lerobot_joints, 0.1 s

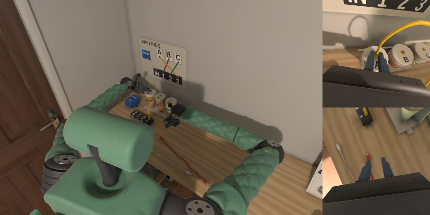R joints 74 26 -85 103 -115 63 20, 772 125 124, 26 42 -87, 85 -52 0, 30. L joints 58 46 -50 73 -94 46 -27, 1049 392 169, 65 -49 -58, -60 -80 0, 13. Torso joints 716. Base. Camera -198 -292 1094, 71 34 -61, 38 -92 -6
{"right_j1.pos": 73.8, "right_j2.pos": 25.6, "right_j3.pos": -84.7, "right_j4.pos": 102.9, "right_j5.pos": -115.1, "right_j6.pos": 62.9, "right_j7.pos": 20.0, "right_grip.pos": 28, "left_j1.pos": 57.9, "left_j2.pos": 45.8, "left_j3.pos": -50.5, "left_j4.pos": 72.8, "left_j5.pos": -93.8, "left_j6.pos": 45.9, "left_j7.pos": -27.2, "left_grip.pos": 11, "t1.pos": 716.0, "forward.pos": 0.0, "left.pos": 0.0, "turn_left.pos": 0.0}

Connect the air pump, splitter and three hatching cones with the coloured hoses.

{"right_j1.pos": 73.9, "right_j2.pos": 25.6, "right_j3.pos": -84.7, "right_j4.pos": 103.0, "right_j5.pos": -115.1, "right_j6.pos": 62.9, "right_j7.pos": 20.1, "right_grip.pos": 28, "left_j1.pos": 58.1, "left_j2.pos": 45.9, "left_j3.pos": -50.7, "left_j4.pos": 73.0, "left_j5.pos": -94.1, "left_j6.pos": 46.3, "left_j7.pos": -26.7, "left_grip.pos": 0, "t1.pos": 715.7, "forward.pos": 0.0, "left.pos": 0.0, "turn_left.pos": 0.0}
